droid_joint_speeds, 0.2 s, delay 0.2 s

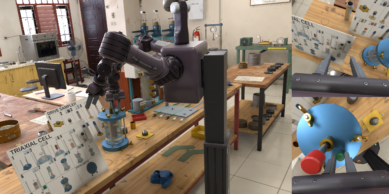R joints 106 13 -113 92 -70 15 36, 480 -24 241, 0 0 -100, -74 -67 0, 21. L joints -25 120 39 135 -65 -2 -22, 457 248 376, 50 0 -87, 0 -100 0, 50. Torso joints 813. Base. Camera -298 1284 759, 39 -88 -28, -92 -38 -8

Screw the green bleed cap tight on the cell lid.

[0.25, -0.10, -0.32, 0.07, 0.32, 0.21, -1.77, 0.67, 0.00, -0.01, -0.01, 0.00, 0.00, 0.00, -0.01, 0.55, 0.001, 0.000, 0.000, 0.00]
